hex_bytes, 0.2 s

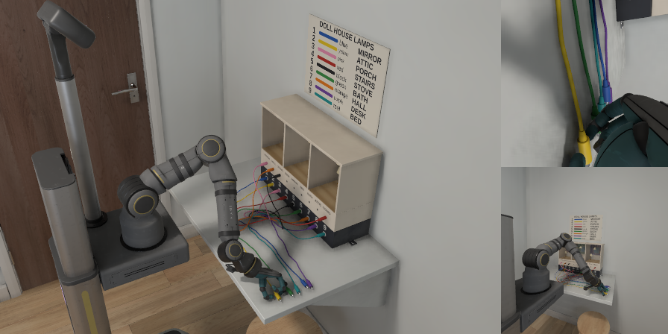R 83 1189 1110, 29 81 -52, 88 0 48, 8, tips 14 25 90, 14 55 91, 6 36 62. Base. Camera 1189, 0 54 84, 100 0 0

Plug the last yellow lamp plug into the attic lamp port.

800800800800800800E568047F3805800800800800800800800800800
